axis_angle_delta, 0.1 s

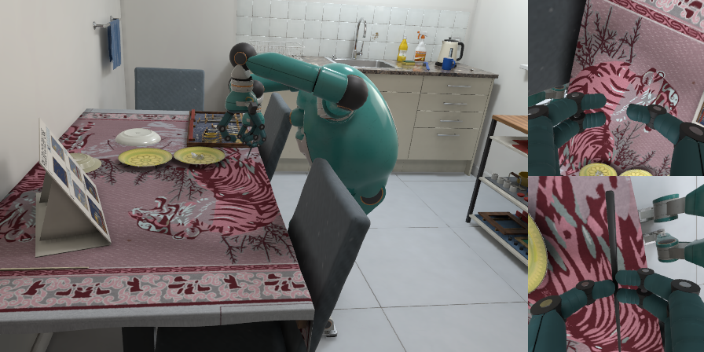R 331 -31 93, 0 2 -100, -98 18 1, 1, tips 0 -10 129, 12 8 130, -12 8 130. L 401 498 288, 0 0 -100, 94 34 0, 21, tips 0 20 130, 12 -18 130, -12 -18 130. Base. Camera 450 1707 690, -9 -92 -38, -100 8 6

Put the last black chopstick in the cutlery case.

right position: 1.9 -7.0 1.2; rotation: -0.05 0.02 -1.00 9.1; thumb: 0.0 0.2 -0.1; index: 0.0 -0.2 -0.1; middle: 0.0 -0.3 -0.1
left position: 0.0 0.0 0.0; rotation: 0.95 0.26 0.18 0.1; gripper: 2.2; thumb: 0.0 0.1 0.0; index: 0.0 0.0 0.0; middle: 0.0 0.0 0.0
base: 0.0 0.0 0.0
